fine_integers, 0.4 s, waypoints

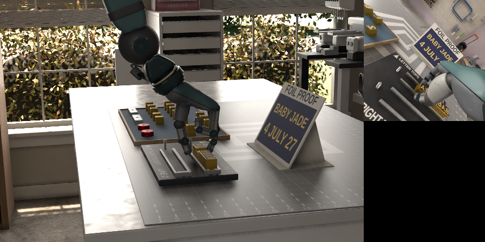R 83 -607 40, -3 0 -100, 6 -100 0, 17, tips 16 25 124, 15 68 126, 7 44 64. Base. Camera -1042 -371 348, 96 -17 -22, -18 -98 -2
8328,-60651,4007,31369,873,-466,1667,1576,2469,12445,1524,6840,12565,661,4432,6439,0,0,0

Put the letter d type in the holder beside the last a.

8328,-60651,4207,31407,782,-438,1755,1586,2400,12442,1522,6967,12569,662,4373,7035,-13,0,-1
